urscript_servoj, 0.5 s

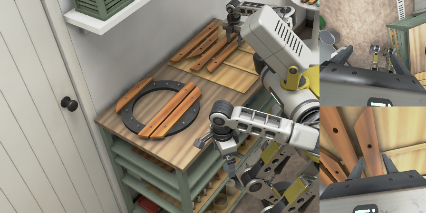R joints 80 138 -89 86 -82 85 -88, 3 -675 51, 0 0 -100, -58 81 0, 55. L joints 149 40 -126 85 -49 101 -145, 421 250 303, 0 0 -100, 0 -100 0, 110. Torso joints 330. Base. Camera 701 1053 1349, -10 -73 -68, -95 26 -14
servoj([1.3907, 2.4165, -1.5466, 1.5022, -1.4302, 1.4823, -1.5391]) # right
rq_move(126) # right
servoj([2.6010, 0.6918, -2.1993, 1.4889, -0.8536, 1.7650, -2.5234]) # left
rq_move(0) # left
set_torso([0.330])
set_base([0.000, 0.000, 0.0000])

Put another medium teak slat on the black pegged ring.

servoj([1.4002, 2.4044, -1.5846, 1.5011, -1.4382, 1.4577, -1.5324]) # right
